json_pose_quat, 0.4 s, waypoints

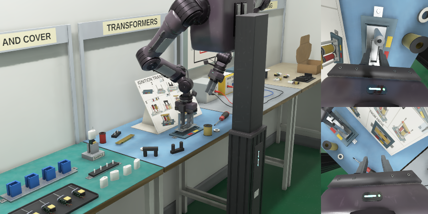R 286 -312 162, 26 33 -91, 77 -63 0, 40. L 267 -59 44, 0 0 -100, -100 0 0, 25. Base. Camera -913 1665 774, 59 -75 -29, -79 -61 -1
{"right": {"position": [0.286, -0.312, 0.162], "rotation": [0.094, -0.883, -0.417, -0.194], "gripper": 0.040}, "left": {"position": [0.267, -0.059, 0.044], "rotation": [0.000, -0.706, 0.708, 0.002], "gripper": 0.025}, "base": [0.000, 0.000, 0.000]}

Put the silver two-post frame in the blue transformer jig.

{"left": {"position": [0.266, -0.059, 0.041], "rotation": [0.000, -0.707, 0.707, 0.001], "gripper": 0.000}}
